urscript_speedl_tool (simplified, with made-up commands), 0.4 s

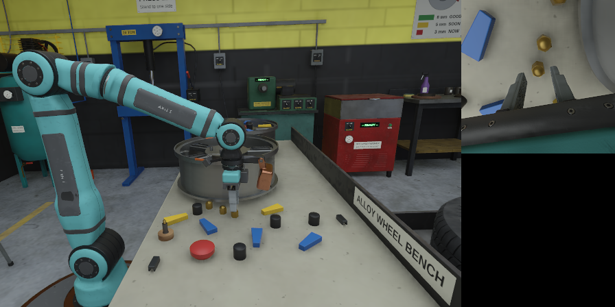R -2 390 768, 0 100 0, 15 0 99, 39. Base. Camera 435, -1 28 96, 100 3 0

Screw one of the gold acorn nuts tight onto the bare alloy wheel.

speedl(in_tool([-0.001, 0.000, 0.043, 0.00, 0.00, 0.00]), a=5)
rq_move(165)
set_base([0.000, 0.000, 0.000])
